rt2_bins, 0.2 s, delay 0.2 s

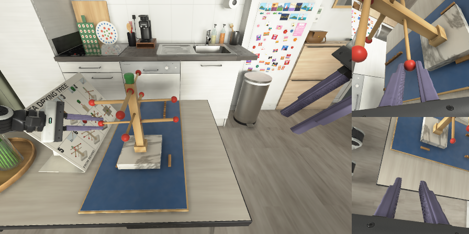R 429 -256 350, 21 48 -85, 97 4 26, 36. L 631 295 179, 54 -70 -48, -70 -5 -71, 22. Base. Head 0 36. Camera 157 0 554, 81 0 -59, 0 -100 0

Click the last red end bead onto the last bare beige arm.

0 128 128 128 128 128 128 183 128 129 131 133 127 128 255 128 128 128 128 128
